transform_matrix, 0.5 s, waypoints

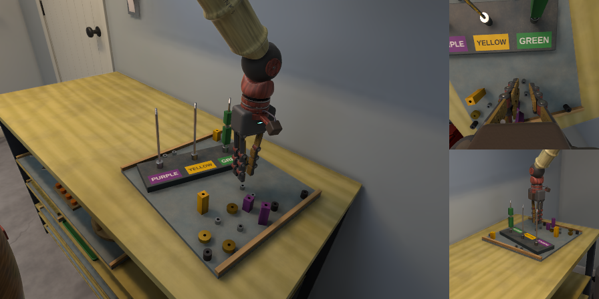R 629 -334 76, 0 0 -100, 86 -50 0, 23. Base. Camera 107 -547 496, 74 40 -54, 51 -85 8
matrix: 0.502 0.865 0.000 0.629 0.865 -0.502 0.000 -0.334 0.000 0.000 -1.000 0.076; gripper: 0.023
base: 0.000 0.000 0.000

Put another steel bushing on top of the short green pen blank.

matrix: 0.494 0.869 0.002 0.629 0.869 -0.494 0.007 -0.334 0.007 -0.002 -1.000 0.039
